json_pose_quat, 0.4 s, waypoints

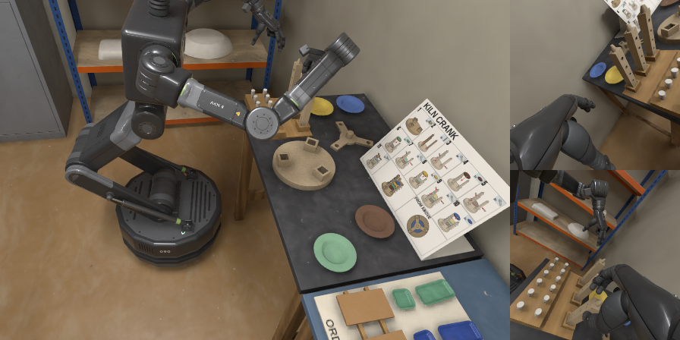R 520 -88 1040, -8 11 -99, -6 99 12, 39, tips 15 20 124, 24 73 125, 6 74 125, -10 40 66, -22 39 59. L 418 264 973, 0 0 -100, -97 26 0, 96, tips 15 12 123, 23 -106 124, 6 -106 125, -10 -40 66, -21 -39 60. Base. Camera 205 -1095 1669, 12 68 -73, 99 -6 11
{"right": {"position": [0.520, -0.088, 1.040], "rotation": [0.036, 0.033, -0.997, -0.057], "gripper": 0.039, "thumb": [0.015, 0.020, 0.124], "index": [0.024, 0.073, 0.125], "middle": [0.006, 0.074, 0.125], "ring": [-0.010, 0.040, 0.066], "little": [-0.022, 0.039, 0.059]}, "left": {"position": [0.418, 0.264, 0.973], "rotation": [0.000, -0.609, 0.793, -0.001], "gripper": 0.096, "thumb": [0.015, 0.012, 0.123], "index": [0.023, -0.106, 0.124], "middle": [0.006, -0.106, 0.125], "ring": [-0.010, -0.040, 0.066], "little": [-0.021, -0.039, 0.060]}, "base": [0.000, 0.000, 0.000]}

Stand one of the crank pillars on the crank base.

{"right": {"position": [0.548, -0.061, 1.013], "rotation": [0.000, 0.087, -0.996, -0.001], "gripper": 0.038, "thumb": [0.015, 0.020, 0.125], "index": [0.024, 0.074, 0.125], "middle": [0.006, 0.073, 0.125], "ring": [-0.010, 0.041, 0.066], "little": [-0.021, 0.039, 0.059]}, "left": {"position": [0.418, 0.264, 0.974], "rotation": [0.000, -0.609, 0.793, -0.002], "ring": [-0.010, -0.041, 0.066]}, "base": [0.000, 0.000, -0.001]}
